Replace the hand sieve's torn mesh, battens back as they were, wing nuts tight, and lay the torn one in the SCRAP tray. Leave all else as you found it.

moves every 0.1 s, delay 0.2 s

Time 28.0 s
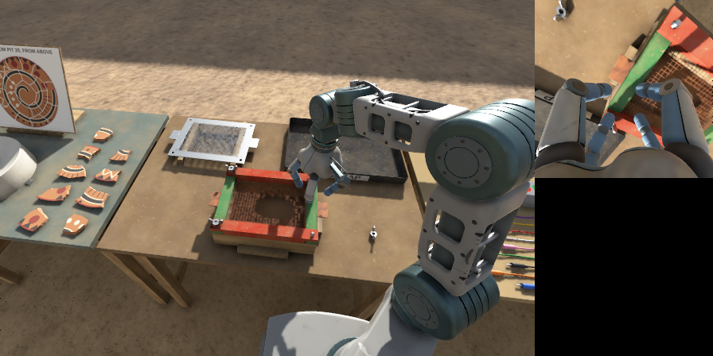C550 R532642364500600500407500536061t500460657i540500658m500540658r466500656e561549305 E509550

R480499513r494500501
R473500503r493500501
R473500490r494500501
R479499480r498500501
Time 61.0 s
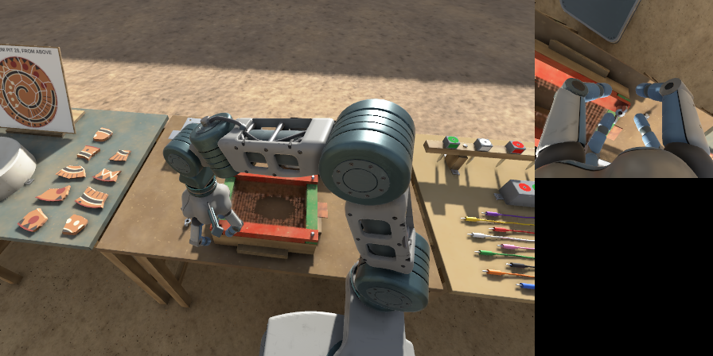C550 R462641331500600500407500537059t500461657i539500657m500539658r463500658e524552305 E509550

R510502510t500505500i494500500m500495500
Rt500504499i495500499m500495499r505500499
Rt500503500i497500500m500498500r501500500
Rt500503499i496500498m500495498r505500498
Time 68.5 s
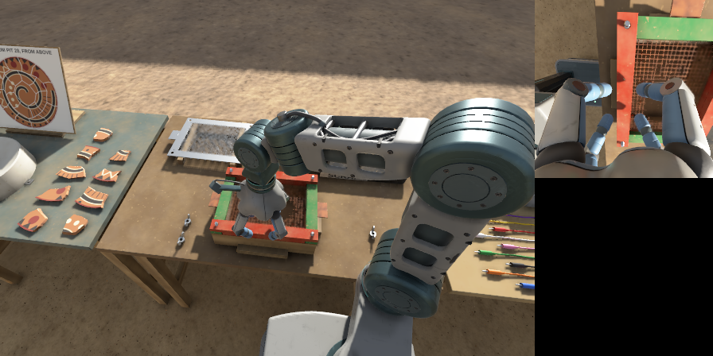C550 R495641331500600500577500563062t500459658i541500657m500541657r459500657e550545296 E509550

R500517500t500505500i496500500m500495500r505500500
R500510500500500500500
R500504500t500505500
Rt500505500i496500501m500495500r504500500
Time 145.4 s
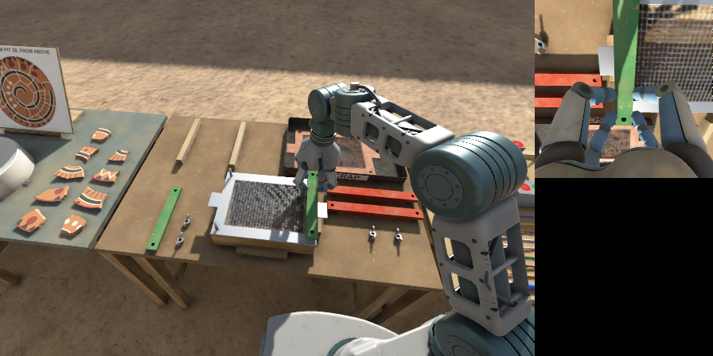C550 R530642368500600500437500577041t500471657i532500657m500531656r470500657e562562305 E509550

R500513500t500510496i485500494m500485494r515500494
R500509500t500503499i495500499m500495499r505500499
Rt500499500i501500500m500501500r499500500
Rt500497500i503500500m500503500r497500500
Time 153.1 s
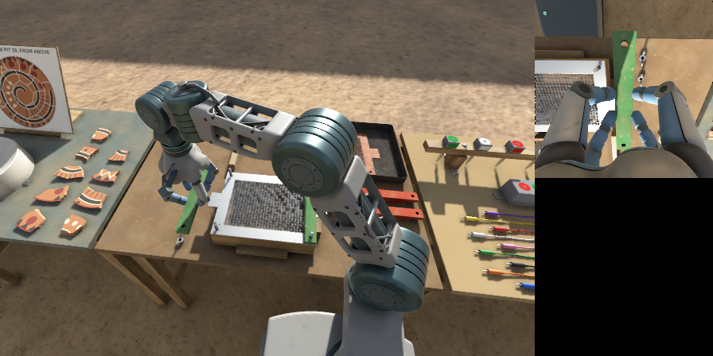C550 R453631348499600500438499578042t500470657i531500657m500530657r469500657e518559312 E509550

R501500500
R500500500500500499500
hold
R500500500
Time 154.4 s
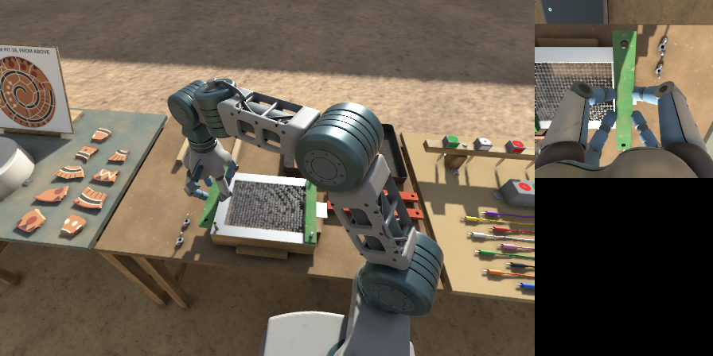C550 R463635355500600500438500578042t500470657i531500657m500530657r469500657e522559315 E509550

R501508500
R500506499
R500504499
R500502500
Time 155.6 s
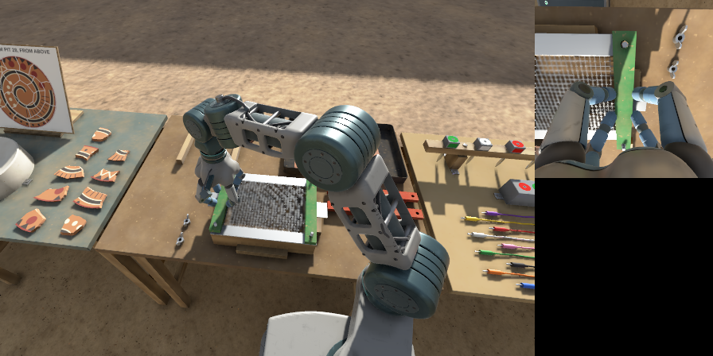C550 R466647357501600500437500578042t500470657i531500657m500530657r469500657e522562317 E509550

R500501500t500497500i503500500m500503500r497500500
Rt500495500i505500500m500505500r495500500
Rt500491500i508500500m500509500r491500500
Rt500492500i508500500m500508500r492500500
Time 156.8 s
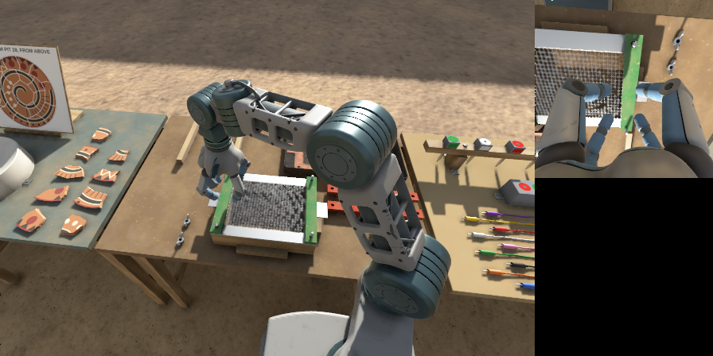C550 R471636358499600500431499572059t500461657i538500657m500538657r461500657e526559315 E509550

R561499509500475500500
R561500509500474500500t500498501i504500501m500504501
R561500509500475499500
R561500509500475499500r499500500
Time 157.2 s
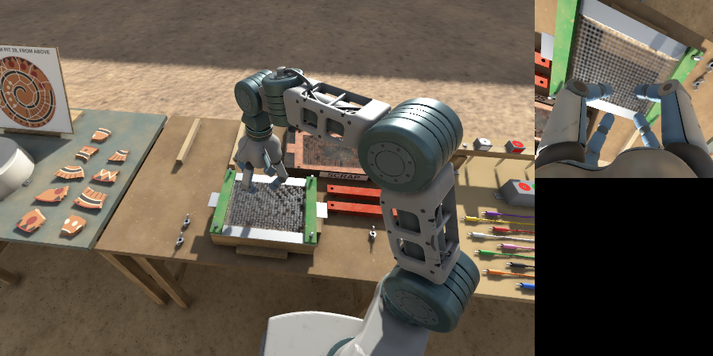C550 R499633363499600501408499540059t500461658i539500658m500539657r462500657e547554309 E509550

R560500509500475499500
R561500509500475499500
R561500508500475499500
R560500509499475500500
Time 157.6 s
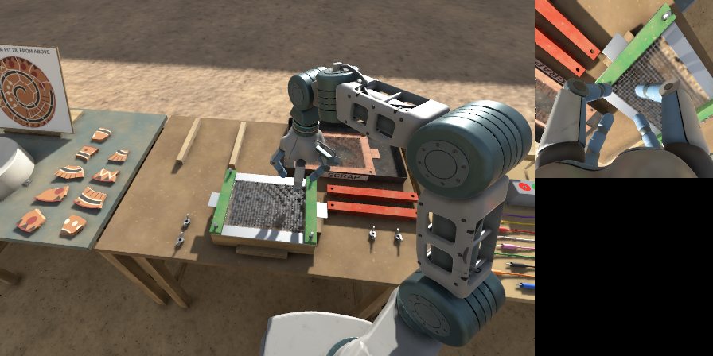C550 R525633366500600501400500504060t500460658i539500657m500540657r461500658e559551305 E509550

R560500509500474500500
R560500509500474499500
R561500508500475499500
R559502509500476500500e522507500
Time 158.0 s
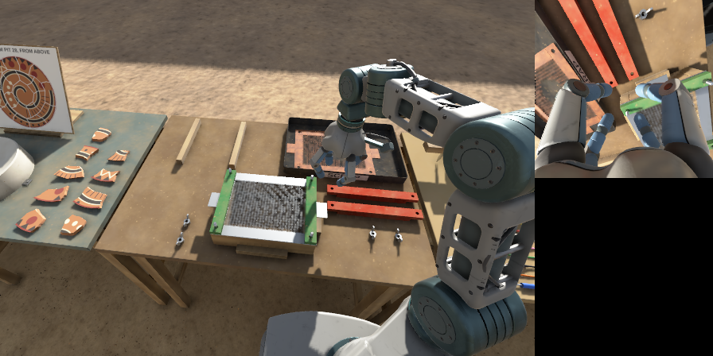C550 R547633370499600500404499472060t500460658i539500657m500540657r461500658e567551303 E509550

R551514508500478500500
R540526506501483499500
R522532504501490499500
R508529501
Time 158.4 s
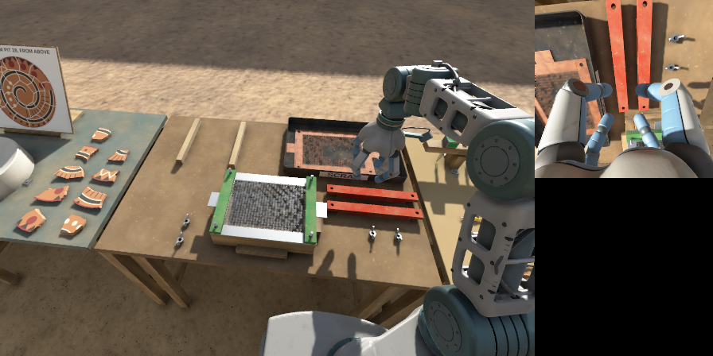C550 R572638374499600500420499440060t500460658i539500657m500540657r461500658e577554304 E509550

R501518500
hold
hold
hold
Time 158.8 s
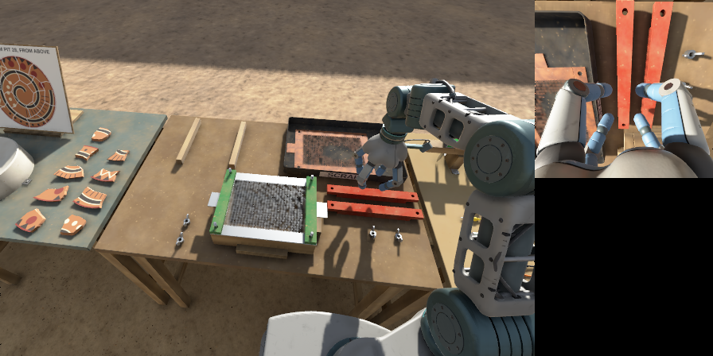C550 R575646374500600500422500437060t500460658i539500657m500540657r461500658e578556306 E509550

hold
R500517499t500503499i497500499m500497499r504500499
R501532499t500506498i492500498m500492498r509500498
R502534500t500502499i497500499m500497499r503500499
R501527500500501500500t500499501i501500501m500501501r498500501
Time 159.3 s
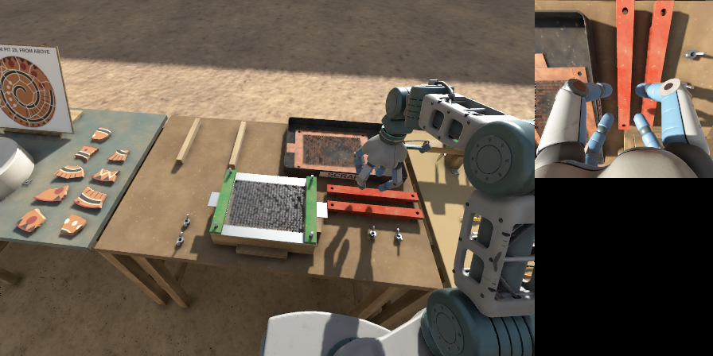C550 R575649374500600500422500437060t500461658i539500657m500539657r461500657e578556307 E509550

R500522500
R500519500r497500501
R500511500
hold
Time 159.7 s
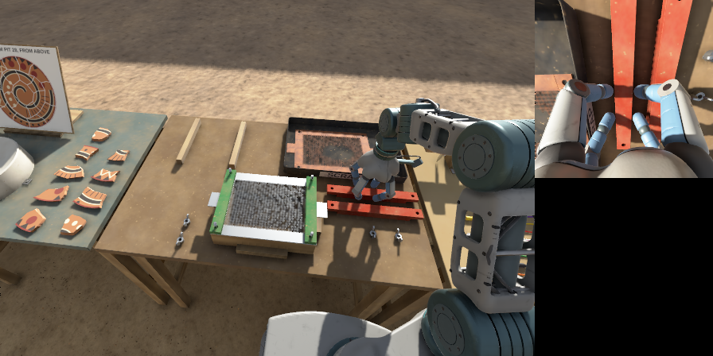C550 R575661374500600500421500438056t500462658i537500657m500537657r463500657e578560311 E509550

R500500500
Rt500506500i495500500m500495500r505500500
hold
Rt500506500i494500500m500495500r505500500
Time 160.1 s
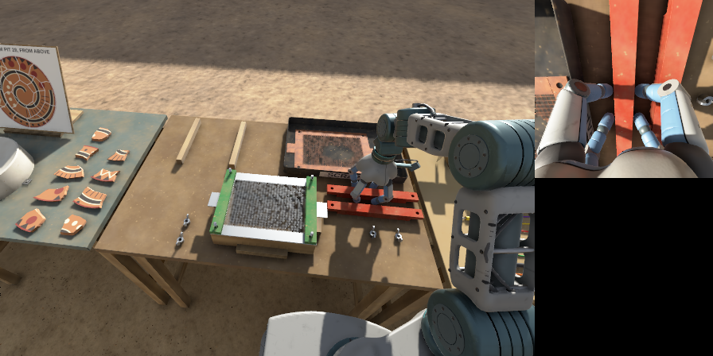C550 R575664374500600500421500438055t500463658i537500658m500537658r463500658e578561312 E509550

Rt500506500i494500500m500495500r505500500
Rt500501500i499500500m500499500r505500500
Rt500504498i494500498m500494498r505500498
Rt500509496i486500495m500486495r512500495
Rt500515494i478500491m500478491r520500491
Rt500515494i477500490m500478490r521500491
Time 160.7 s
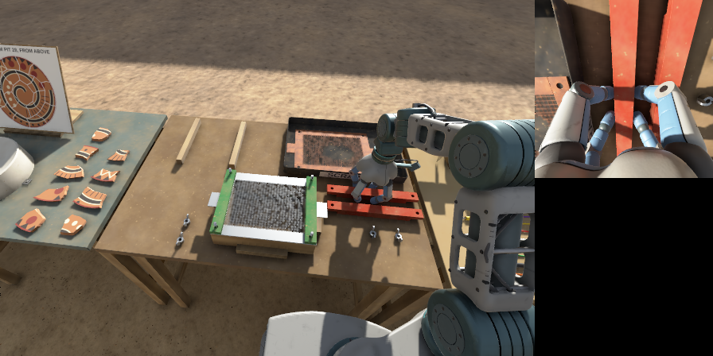C550 R575664374500600500421500438047t500468658i533500658m500533658r468500658e578561312 E509550

hold
hold
R500484500m500480491
R500467500
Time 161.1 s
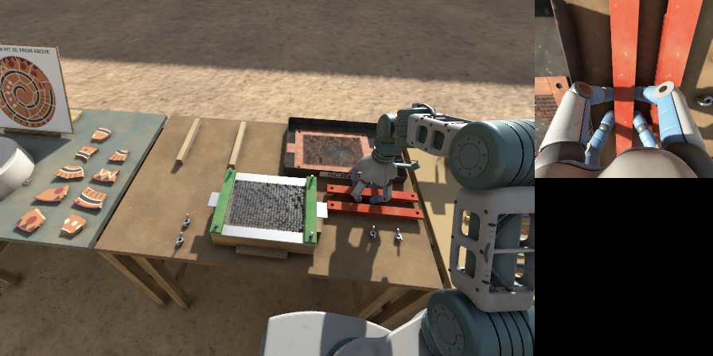C550 R575664374500600500421500438042t500470657i531500657m500531657r470500657e578561312 E509550

R500457500
R500455500
R499454500
R494456501
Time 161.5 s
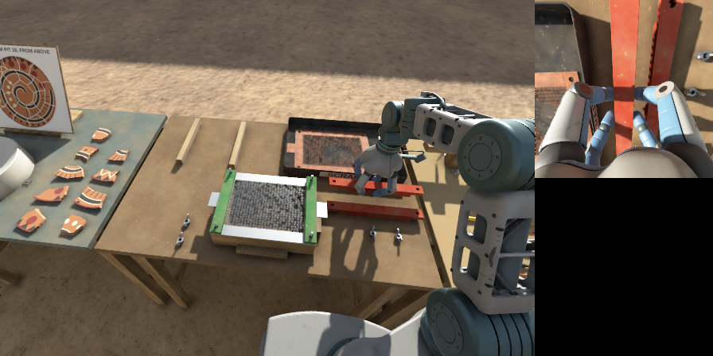C550 R575653374500600500421500438042t500470657i531500657m500531657r470500657e578557308 E509550

R479465505e493497498
R461477509
R448488512
R440495514500499500500
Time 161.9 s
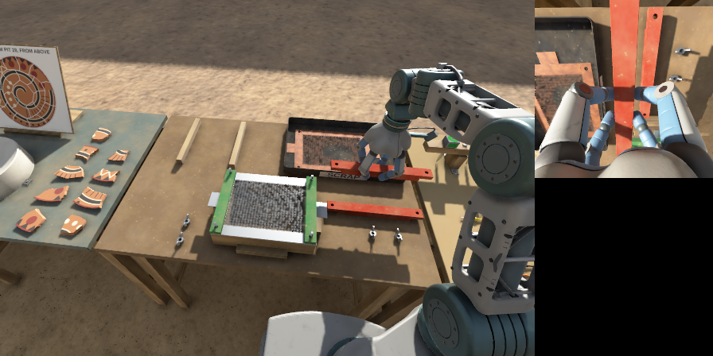C550 R571635375500600500421500438042t500470657i531500657m500531657r470500657e577554304 E509550

R439498514
R439498514
R441498514
R445498513
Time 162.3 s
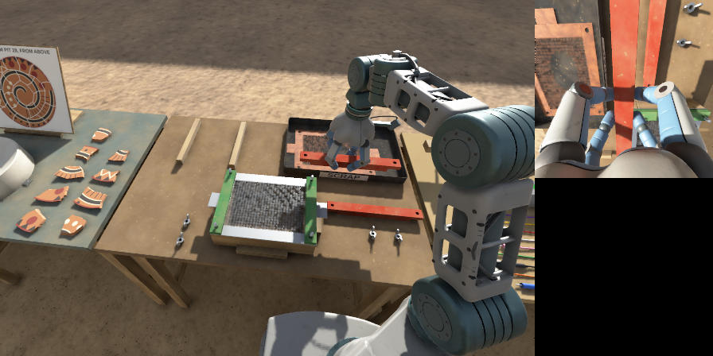C550 R548632380500600500422500438042t500470657i531500657m500531657r470500657e566555311 E509550

R456498510
R468498507
R482499504
R493500501
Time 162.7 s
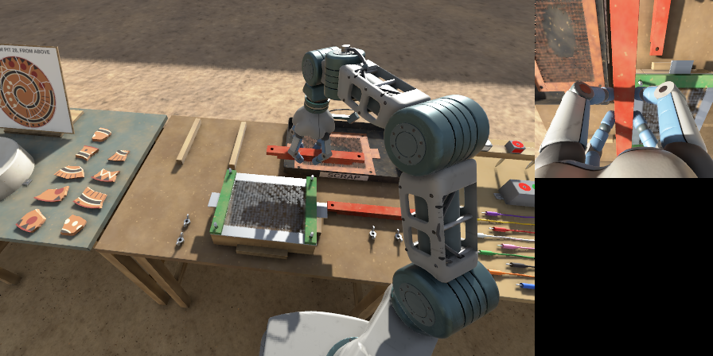C550 R525631385500600500422500437042t500470657i531500657m500531657r470500657e554558319 E509550

hold
R500499500
hold
hold
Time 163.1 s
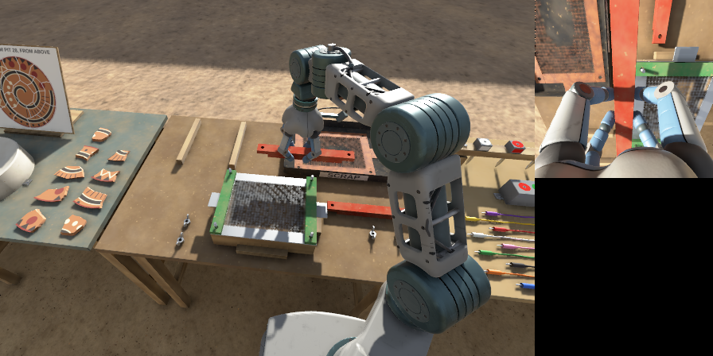C550 R520631386500600500422500438042t500470657i531500657m500531657r470500657e551559321 E509550

hold
R484505495e493504501
R465510490e484506501
R451514486500499500500
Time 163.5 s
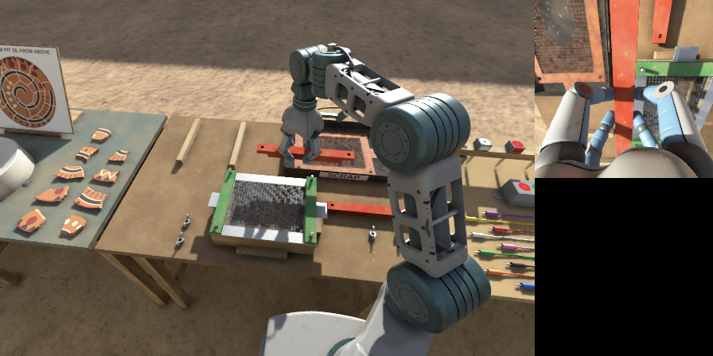C550 R519631386500600500422500438042t500470657i531500657m500531657r470500657e551559321 E509550

R449516485
R459518488
R473518492
R488515496
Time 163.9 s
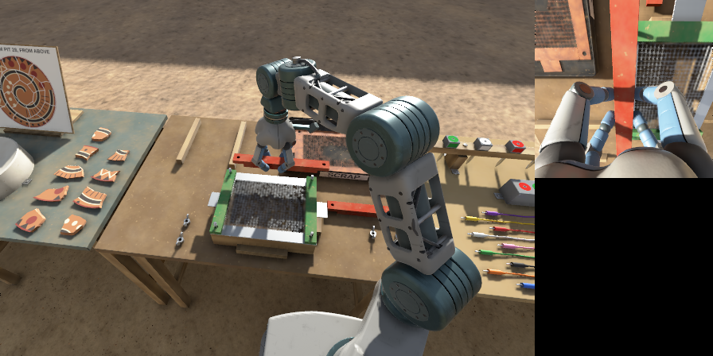C550 R500637380500600500422500437042t500470657i531500657m500531657r470500657e542561322 E509550

R497511499500500500500
R500508500
R500507500
hold
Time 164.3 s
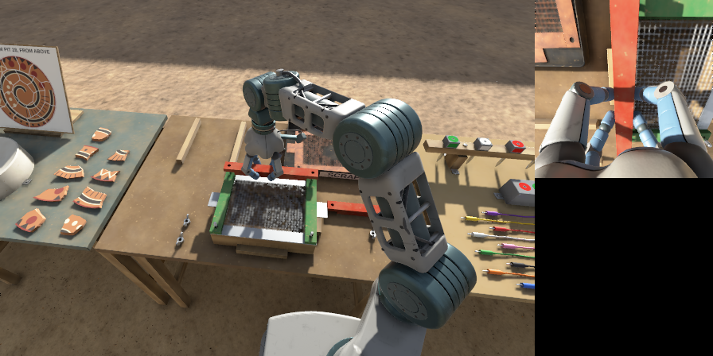C550 R495643379500600500422500437042t500470657i531500657m500531657r470500657e538562323 E509550

hold
Rt500513495i478500490m501480492
Rm501480492
R501501500m501480491
R501506500m501480491
R500511500t500510496i483500493m501485494r515500494
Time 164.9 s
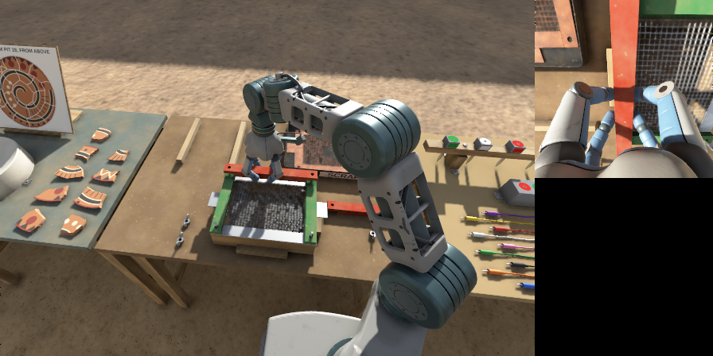C550 R495645379500600500422500437042t500470657i531500657m500531657r470500657e537563323 E509550

R499509500t500503499i494500498m500495498r505500498
R500504500t500499500i501500500m500501500r499500500
Rt500497500i503500500m500503500r497500500
Rt500495500i505500500m500505500r495500500
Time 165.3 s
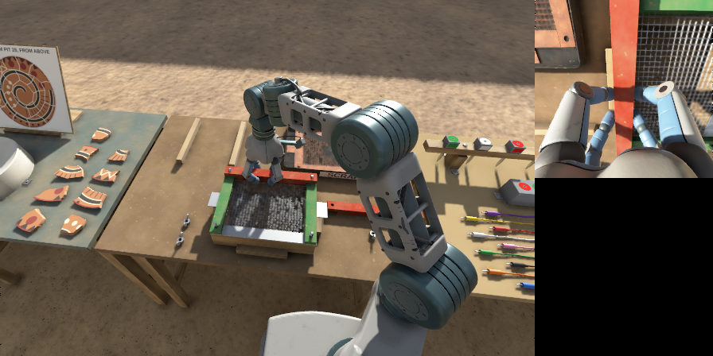C550 R495648379500600500422500437043t500470657i531500657m500531657r469500657e537564323 E509550

Rt500491500i508500500m500509500r491500500
Rt500491500i508500500m500509500r491500500
Rt500495500i504500500m500504500r495500500
R500497500t500499500
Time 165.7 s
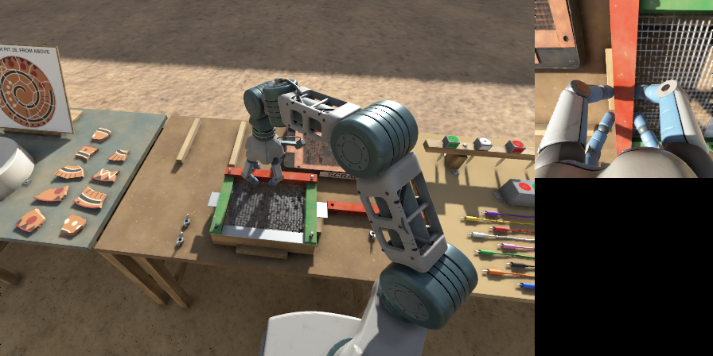C550 R495648379500600500422500437054t500464657i537500658m500537657r464500657e537564324 E509550

R500484499
R503469499i498500500
R518463495t500504499i492500498m500493499r507500499
R534467491t500501500i499500500m500499500r501500500
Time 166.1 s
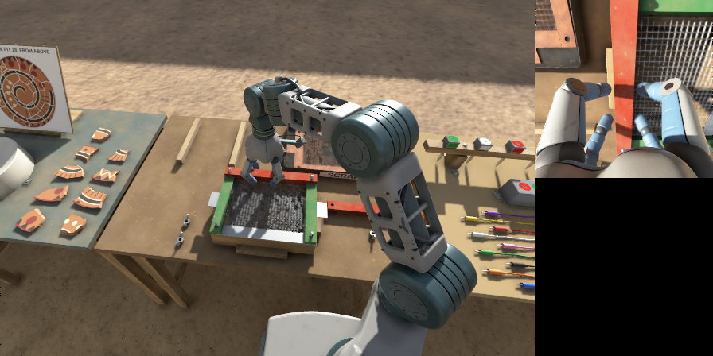C550 R495646379500600500422500437063t500459657i541500658m500541657r459500657e537563323 E509550

R548480487t500505499i493500498m500493498r507500498
R554492485t500499501i503500501m500502501r498500501
R557499484
R558500484i504500501m500503501r497500501
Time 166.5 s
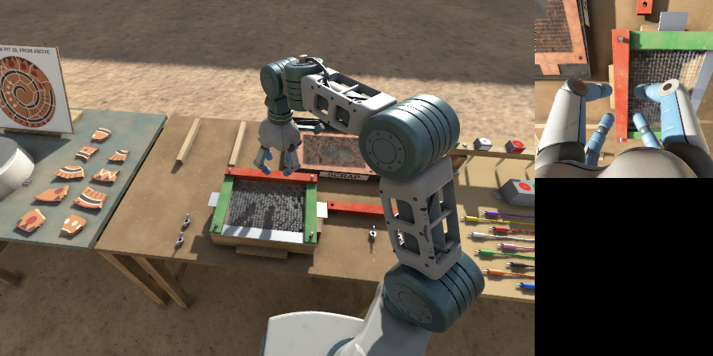C550 R507633375500600500422500437057t500461657i537500657m500538657r462500657e547556316 E509550

R558500484t500499500e533493475
R558500485e531494475
R558500484e529496475
R558500484e526495475
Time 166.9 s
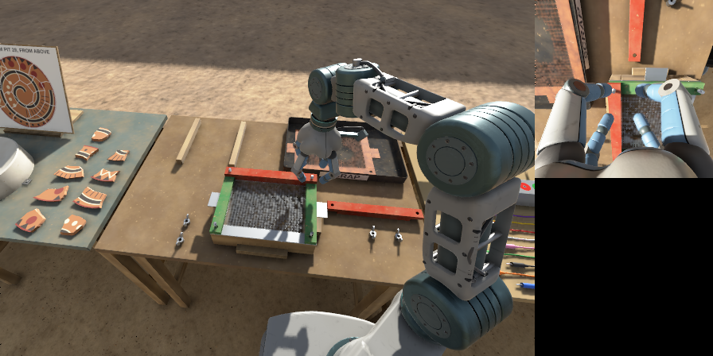C550 R535633368500600500422500437060t500460658i539500658m500539658r461500657e566551302 E509550

R558500484
R556503485
R548514487
R537526490
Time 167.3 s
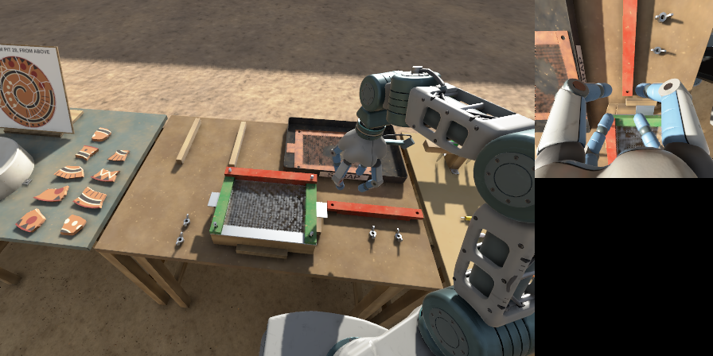C550 R557632362500600500422500437060t500460658i539500658m500539658r461500657e574549294 E509550

R521531495
R508529498
R500517500
R499506500
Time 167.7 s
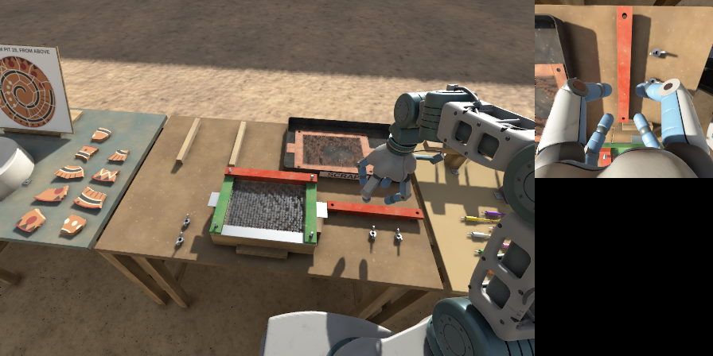C550 R573642358500600500422500437060t500460658i539500658m500539658r461500657e579550291 E509550

hold
R500500500
hold
hold
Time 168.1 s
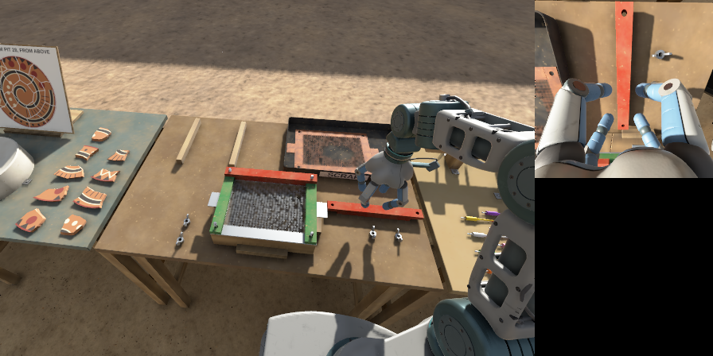C550 R573646358500600500422500437060t500460658i539500658m500539658r461500657e579550293 E509550

R500516500t500501500i499500500m500499500r501500500
R500531500500501500500t500504499i494500499m500494499r506500499
R500534501t500501500i499500500m500499500r501500500
R500527501
R500522500
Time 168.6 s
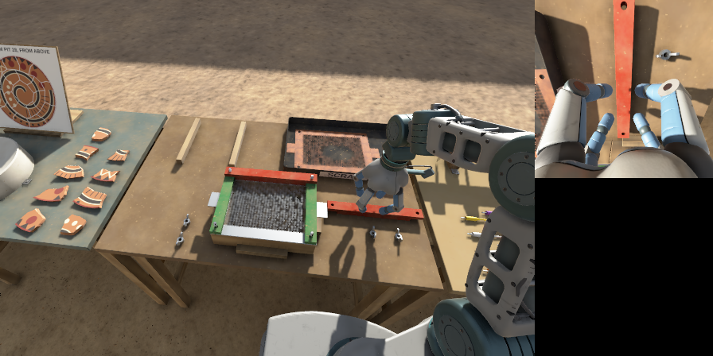C550 R573655358500600500422500438056t500462657i537500657m500537657r463500657e579552295 E509550

R500518500
R500511499
R500504499
Re501503499
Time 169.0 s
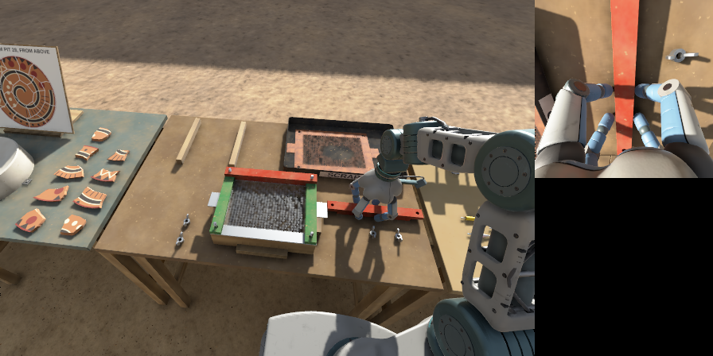C550 R573664358500600500422500438057t500462657i538500658m500538657r462500657e578555301 E509550

Rt500505500i495500500m500495500r505500500
hold
Rt500505500i495500500m500495500
Rt500505500i495500500m500495500r505500500
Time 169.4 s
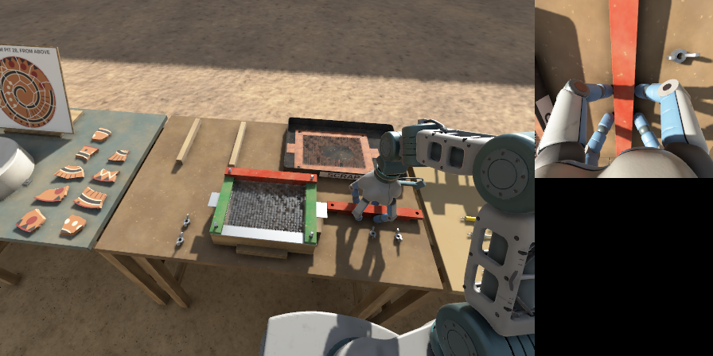C550 R573664358500600500422500438053t500464657i536500658m500536657r464500657e578556301 E509550

Rt500505500i499500500m500499500r505500500
Rt500502499i496500499m500496499r504500499
Rt500507497i487500495m500488495r511500496
R500500500t500512494i479500491m500479491r518500492
Rt500513494i478500490m500478490r520500491
Ri479500491m500480491
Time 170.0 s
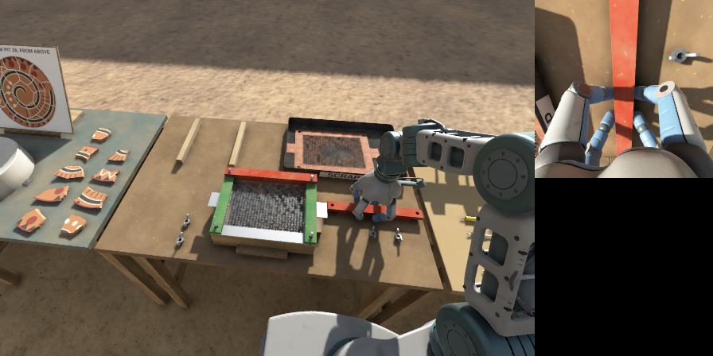C550 R573664358500600500422500438043t500469657i531500657m500531657r469500657e578556300 E509550

hold
Rt500512496m500480492
hold
R500497500
R500483500
R500467500
R500456500
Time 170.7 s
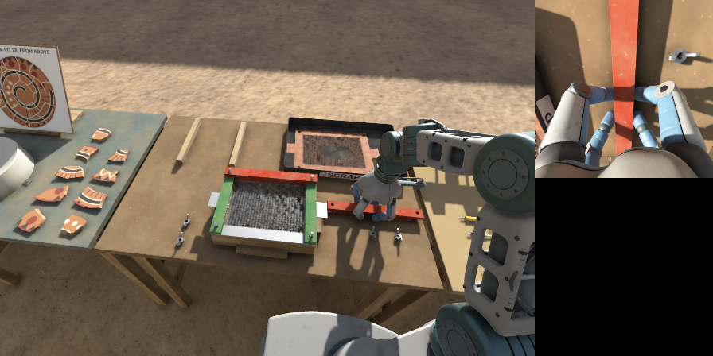C550 R573663358500600500422500438042t500470656i531500657m500531657r470500657e579555299 E509550

R500453500
R498453500
R492455498
R474467492
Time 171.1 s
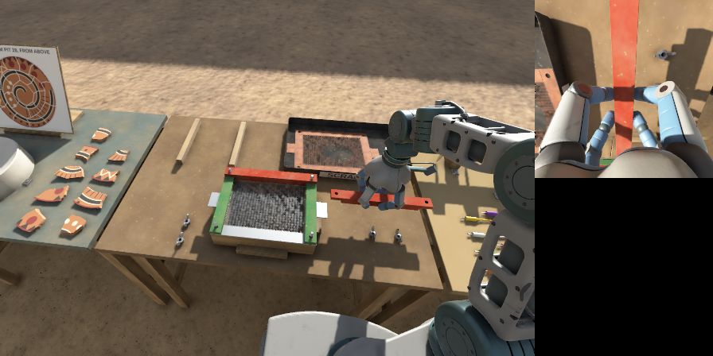C550 R573647358500600500422500438042t500470656i531500657m500531657r470500657e579551293 E509550

R455480486
R443490482
R439495480
R438498480
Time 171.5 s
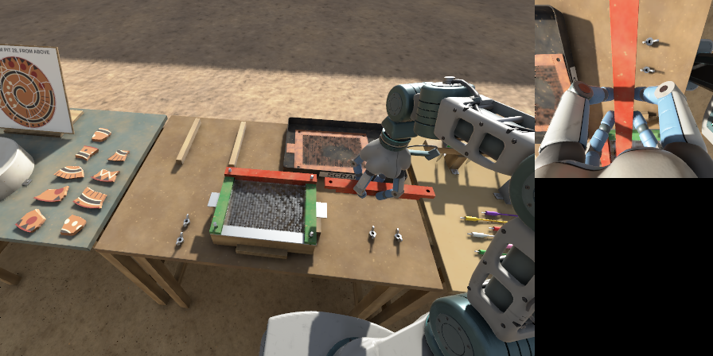C550 R563633355500600500422500438042t500470656i531500657m500531657r470500657e577548287 E509550

R438498480
R439498480
R442498481
R453499485
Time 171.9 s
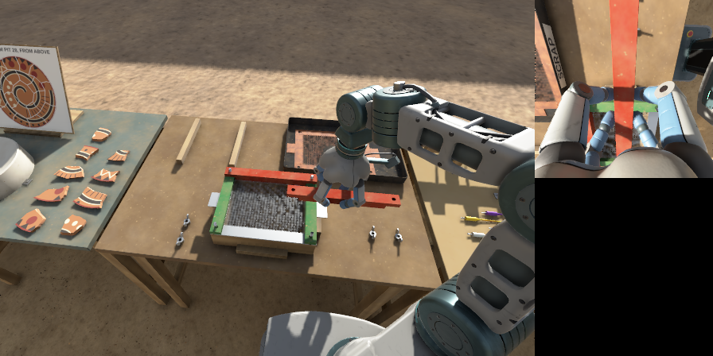C550 R537631346501600500422501438042t500470656i531500657m500531657r470500657e571546286 E509550

R466499490
R482499494500499501500
R492499498
hold
